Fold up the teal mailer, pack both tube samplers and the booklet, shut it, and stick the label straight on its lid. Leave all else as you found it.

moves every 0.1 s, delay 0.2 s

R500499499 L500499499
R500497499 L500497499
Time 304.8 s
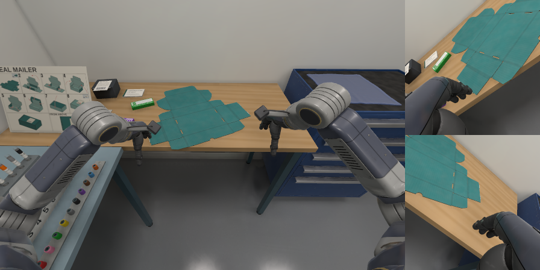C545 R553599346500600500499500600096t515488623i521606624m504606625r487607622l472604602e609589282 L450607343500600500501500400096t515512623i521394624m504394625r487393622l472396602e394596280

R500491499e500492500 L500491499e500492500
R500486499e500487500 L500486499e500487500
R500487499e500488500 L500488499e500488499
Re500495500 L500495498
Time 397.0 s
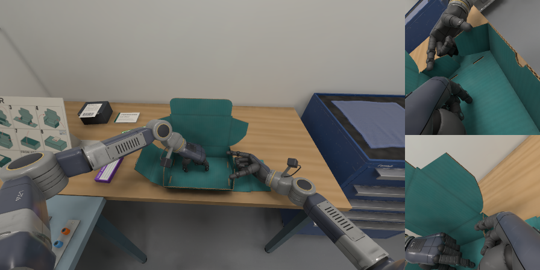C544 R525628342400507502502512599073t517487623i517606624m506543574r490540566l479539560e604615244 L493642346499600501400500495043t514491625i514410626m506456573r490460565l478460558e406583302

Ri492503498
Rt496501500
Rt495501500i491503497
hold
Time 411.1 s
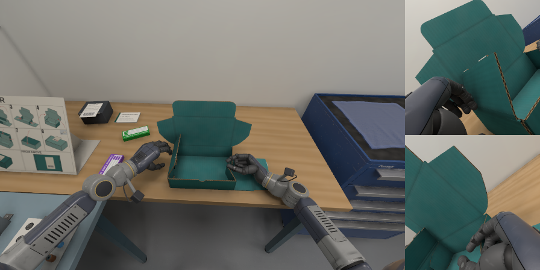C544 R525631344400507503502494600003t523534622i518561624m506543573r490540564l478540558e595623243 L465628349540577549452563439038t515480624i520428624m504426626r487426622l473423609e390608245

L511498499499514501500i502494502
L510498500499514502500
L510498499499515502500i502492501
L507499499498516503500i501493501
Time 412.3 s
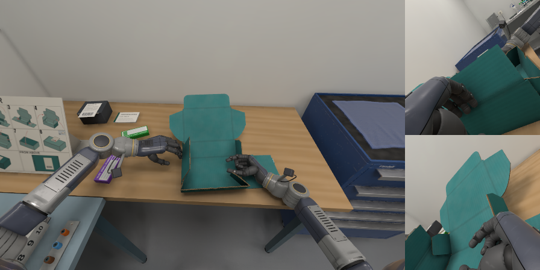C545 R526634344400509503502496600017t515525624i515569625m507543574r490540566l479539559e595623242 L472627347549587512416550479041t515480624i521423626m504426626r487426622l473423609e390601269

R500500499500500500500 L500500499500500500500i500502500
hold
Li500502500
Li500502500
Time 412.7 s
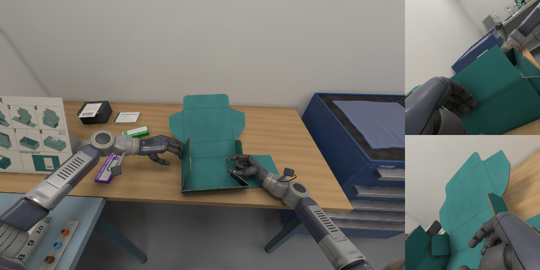C545 R526633344401510503502496600017t515524624i515569625m507543574r490540566l479539560e596622242 L472627346549587511416550480040t515480624i521424625m504426626r487426622l473423609e390601270

hold
Li500502500
hold
Li500502500
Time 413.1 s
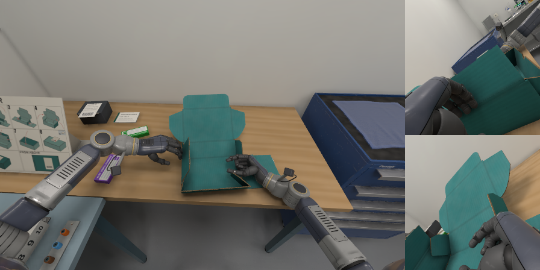C545 R526633344400509503502496600017t515524624i515569625m507543574r490540566l479539560e595622242 L472627346549587511416550480040t515480624i521425625m504426626r487426622l473423609e390601270

L500501499500501501500
L500502498500502502500
L501504498500505506500
L502506498499508510500
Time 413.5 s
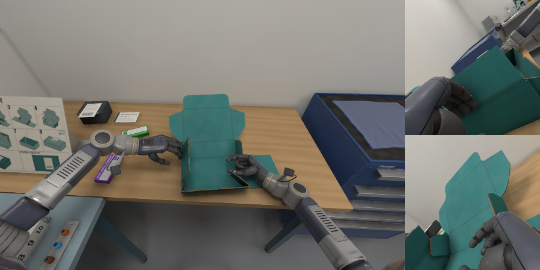C545 R526634344400509503502496600017t515524624i515569625m507543574r490540566l479539560e595622242 L472627346548587511415549481039t515480624i521425625m504426626r487426622l473423609e390600270

L504508498499510513500i501504500
L504510497499512514500i501507500
L504512495499512515500i502511499
L503514494498512516500i502515499e507478525
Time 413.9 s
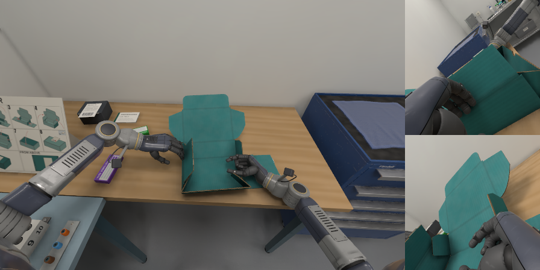C545 R526634344400509503502496600017t515524624i515569625m507543574r490540566l479539560e595622242 L472627346538592505408539491043t515480624i519418626m504426626r487426622l473423609e391595277

L502516494499509517500i502519499e507477523
L501519494499505519500i503524499
L500524494500503522500i504528498
L499529494500503523500i505531497
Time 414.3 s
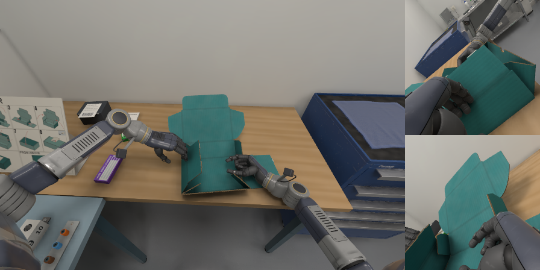C545 R526634344400509503502496600017t515524624i515569625m507543574r490540566l479539560e595623242 L474627346523597501403523502047t515480624i517411625m504426626r487426622l473423609e393586286

R500500501 L496531494499503520500i505535496
Li506543495
L490523495499502511500i505546494
Li503539492
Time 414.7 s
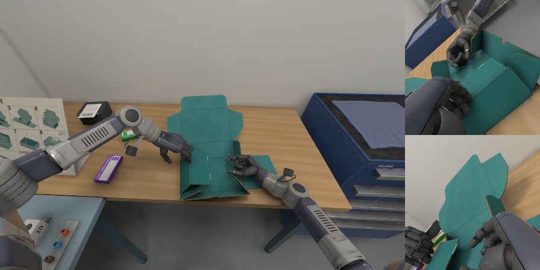C544 R525634345400509502502496600017t515524624i515569625m507543574r490540566l479539560e594623243 L475630346506600501400506502046t515480624i518412625m504426625r487426622l473423609e394579292

Rl500500499 L491519498m500493501r500497500
Lm499488503r500495501
Li499520494m499485505
Li500514496m499482506
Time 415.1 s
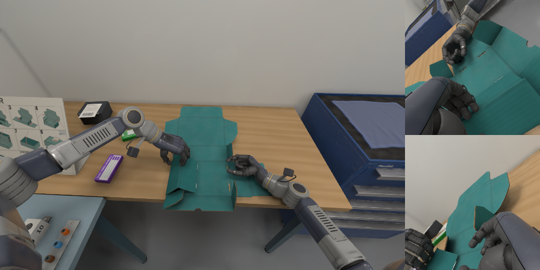C544 R526634345400509503503496600017t515524624i515569625m507543574r490540566l479539559e595623243 L474631346502600501400502502027t515480624i522438623m505439619r488425621l473423609e395578293

Li501506499m500491503
Li502498502m500501501r500501500
Rl500500501 L499500499500500500500i501494503m500504500
Li502489504
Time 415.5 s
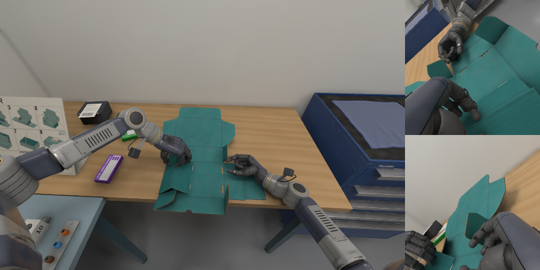C545 R526634344400509503503496600017t515524624i515569625m507543574r490540566l479539559e595623243 L474632345500600501400500503030t515480624i521449619m504422626r488425622l473423609e395578293

Li502485505
Li502481506
Li502479506
L501503499i503477505
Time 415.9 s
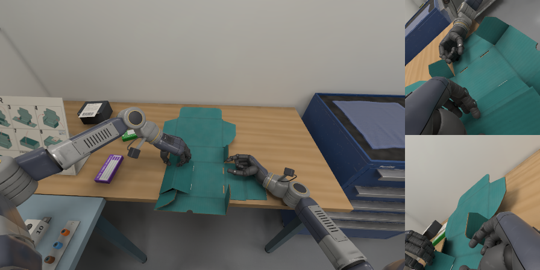C545 R526634344400509503503496600017t515524624i515569625m507543574r490540566l479539560e596622242 L474632345501600502400501503031t515480624i522443622m504426625r488426622l473423609e396578292

Li502477503
Li502477503
L500500500500500500500i501479502
Li501479502
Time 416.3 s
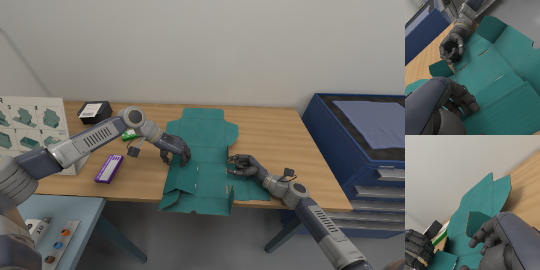C545 R526634344400509503503496600017t515524624i515569625m507543574r490540566l479539560e595622242 L474631345501600501400501503036t515480624i522432624m504425625r488426622l473423609e396578293

Li500481500m500503499
Li499484500m500504499
L500500499500500500500m501506499
Li499486500m501507499
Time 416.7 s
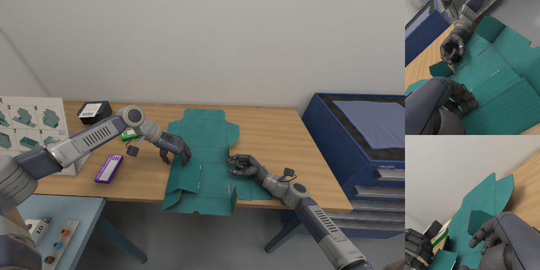C545 R526634344400509503502496600017t515524624i515569625m507543574r490540566l479539560e595622242 L474630345501600501400501503042t515480624i522424626m504421626r488426622l473423609e396578293

Li499494500m501507499
Rl500500499 L499502499i499511499m500505499
Li500514500m500504500
hold
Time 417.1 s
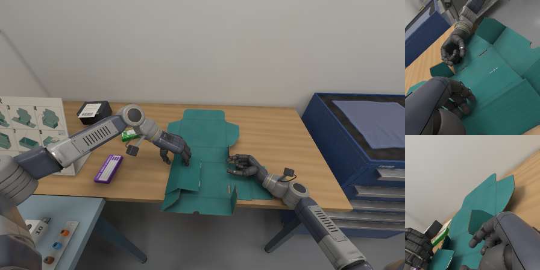C545 R526634344400509503502496600017t515524624i515569625m507543574r490540566l479539560e595622242 L474630345502600501400502504046t515480624i521413626m504426625r488426622l473423609e395578292

R500501499 Lt500511500i500494500m500491501r500489500l500490500
R499503499 Lt500519500i500482499m500480500r500484501l500483498
R499504499l500500501 L497502499499500502500t500520500i500480499m500476500r500483500l500483497
L497500497499500504500i500488500m500474500r500487499
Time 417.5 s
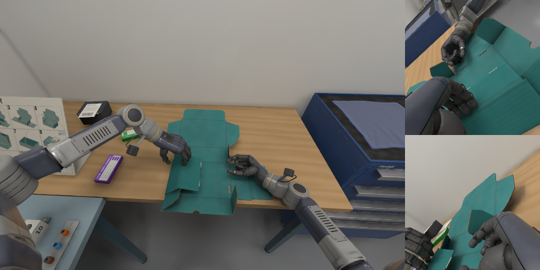C545 R526634344400509503502496600017t515524624i515569625m507543574r490540566l479539559e595623242 L474630345502600501400501504049t515486624i521420626m504425625r488420622l472417610e395578293

L491492498i500496500m500484499r500493499
L480475499m500491499
L473463498500497498500i500501500m500498500e483484486
L476462492500493495500m500505501e479487479
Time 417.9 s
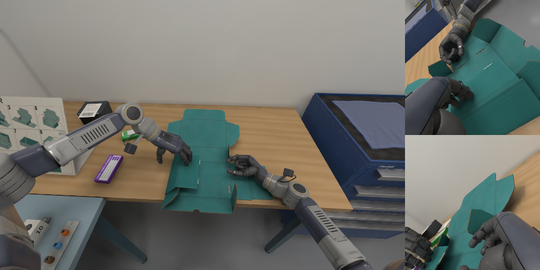C545 R526634344401510503502495600017t515524624i515569625m507543574r490540566l479539559e595623242 L471627345498600500400498504087t515502624i521404625m504396624r488404621l472403606e395576293

L482465488501489492500m500508501e477493472
L486466485501486491500m500507501
R500503500 L488467484501485490500m500504500
L488468483501485489500
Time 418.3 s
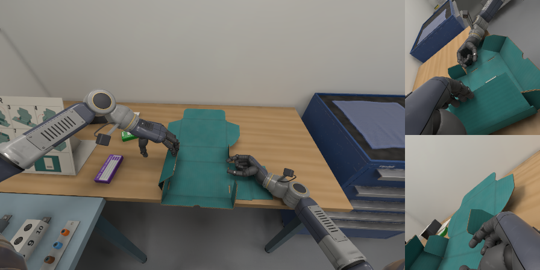C545 R526634344401511503502495600017t515524624i515569625m507543574r490540566l479539559e595622242 L461609340508600502401508488084t515502624i521404625m504402625r488404621l472403606e384570280

L491475486501488491500
L496488493500494496500
Rl499500501
L501500500500500500500
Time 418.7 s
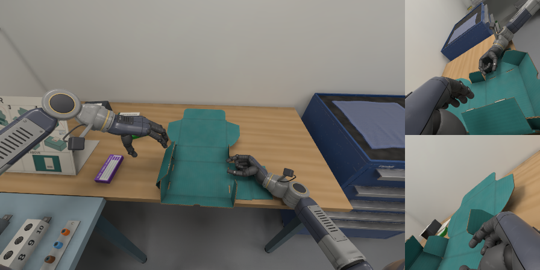C544 R526634345401511503502495600017t515524624i515569625m507543574r490540567l479539559e596623243 L458599335520598506406520472083t515502624i521404625m504404625r488404621l472403606e378572268

hold
hold
hold
hold
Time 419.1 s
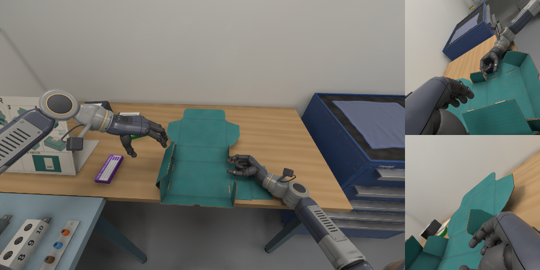C545 R526634344401511503503495600017t515524624i515569625m507543574r490540567l479539560e595623242 L458599335520598506406521472083t515502624i521404625m504404625r488404621l472403606e378572268

L501499499
L501498498e498495498
Le499496499
hold
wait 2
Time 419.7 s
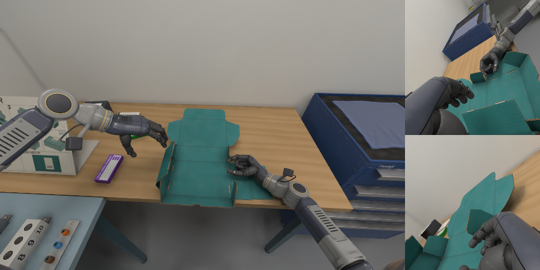C545 R526634344401511503503495600017t515524624i515569625m507543574r490540567l479539560e595622243 L458598335519598506406520472083t515502624i521404625m504404625r488404621l472403606e378571268

Le502507502
Le505519504
Le508525506
Rl500501500 Le510528506
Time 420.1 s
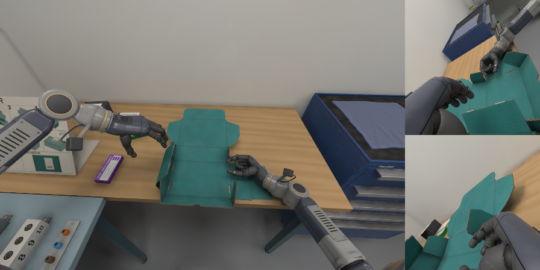C545 R526634344401511503503495600017t515524624i515569625m507543574r490540567l479539560e595623242 L458598335520598506406521472083t515502624i521404625m504404625r488404621l472403606e378572268

L504500498499498501500t500506500i500494500m500494500r500494500l500495498e511526507
L513500495498492504500t500510499i500490499m500490500r500493500l500492496e507513507
L523501492497486506500r500493500
L527500491496483507500r500494500
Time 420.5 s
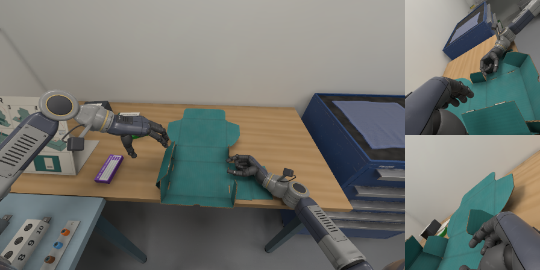C545 R526634344401511503503495600017t515524624i515569625m507543574r490540567l479540559e596622242 L459599334518598506407519469091t515506624i521400626m504401625r488400622l473402605e382584270

L527501491496483507500
Rl499500501 L526501491496484507500
L525502490495484507500
Rl499499501 L524504490495483506500
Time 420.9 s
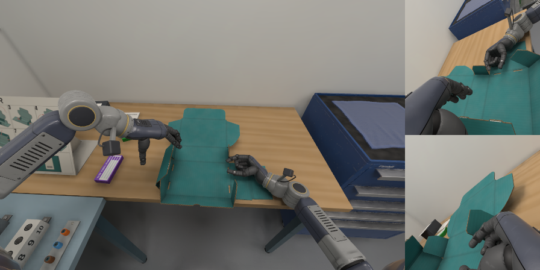C545 R526634344401511503502495600017t515524624i515569625m507543574r490540567l479540559e595623243 L470599331506600503416507447096t515512623i521395625m504394625r487393621l472396602e383578276

L521506491495483505500e515476525
L517509491494483505500e515479523
L514511490494483504500e517485521
L512513489494483503500e516490518
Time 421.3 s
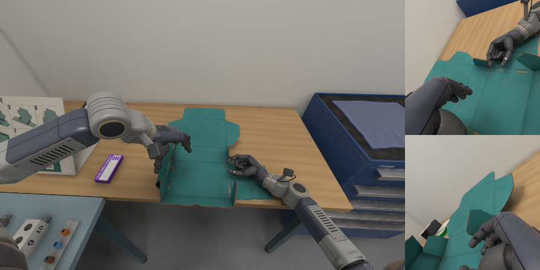C545 R526634344401511503503495600017t515524624i515569625m507543574r490540567l479539560e595622242 L479601327497600496431495427096t515512623i521395625m504394625r487393621l472396602e388567287

L510515490494482503500
L510515490494482503500
Rl500500499 L510515490493483503500
L510515490493483503500
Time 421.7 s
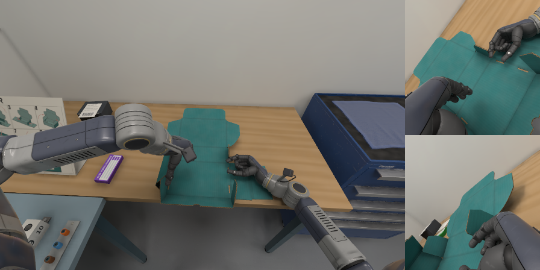C545 R526634344401511503503495600017t515524624i515569625m507543574r490540567l478539560e595623242 L484608321494599484456483412096t515512623i521395625m504394625r487393621l472396602e398562297

L509516490493483503500
Rl500501500 L509516490494483503500
L508518490495484503500e520503513
Re497502500 L507524492496487502500e515507509
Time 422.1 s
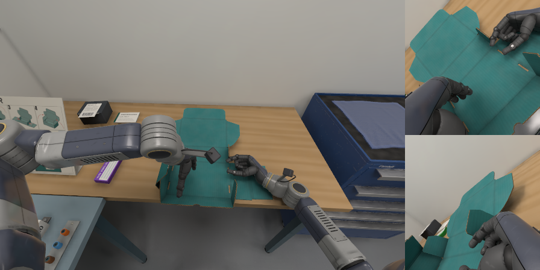C545 R526634344401511503503495600017t515524624i515569625m507543574r490540566l479539559e595622242 L489615317496596473481472406096t515512623i521395625m504394625r487393621l472396602e407563304

Rl499500501 L505533495499491501500e510514505
L502543497503496500500e506519501
L500545499504499500500
L500530500
